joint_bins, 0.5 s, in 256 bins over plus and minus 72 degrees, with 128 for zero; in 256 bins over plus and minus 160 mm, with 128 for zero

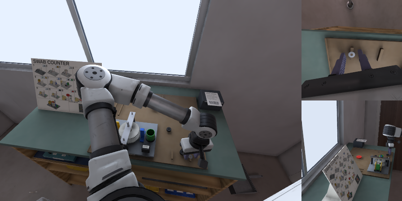R joints -9 106 102 137 88 70 -114, 420 -278 27, 0 0 -100, 21 98 0, 34. Torso joints 619. Base. Head -20 43. Camera 248 -28 595, 68 -25 -69, -34 -94 0

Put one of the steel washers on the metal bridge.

128 128 128 128 128 128 128 37 128 128 128 128 128 128
